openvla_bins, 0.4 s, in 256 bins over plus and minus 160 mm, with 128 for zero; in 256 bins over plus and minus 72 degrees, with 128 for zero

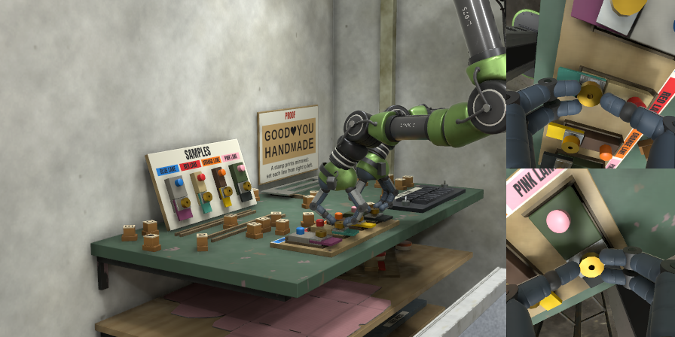R 306 111 1833, 6 98 19, 88 -14 46, 20, tips 0 -19 129, 12 17 130, -12 18 130. L 203 134 1688, 7 99 13, -92 1 39, 19, tips 0 19 128, 12 -18 130, -12 -16 130. Base. Camera 435, -1 -99 -16

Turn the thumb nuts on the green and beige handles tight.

128 128 128 127 44 115 47 128 128 128 128 128 128 128 128 128 128 129 127 127 43 115 45 128 129 127 128 128 128 128 128 128 128 128 128
